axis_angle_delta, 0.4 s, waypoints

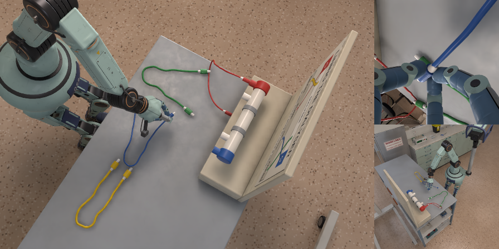R 456 -134 89, 53 14 -84, -76 50 -40, 5, tips 0 -21 145, 2 1 145, -7 1 147. Base. Camera 518 -580 1393, 2 31 -95, 98 16 7

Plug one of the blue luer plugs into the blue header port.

position: 3.3 -2.2 2.3; rotation: -0.10 -0.14 -0.98 22.1; gripper: 3.3; thumb: 0.0 2.7 -1.5; index: -3.2 -1.8 -3.2; middle: 3.7 -1.8 -3.5
base: 0.0 0.0 0.0
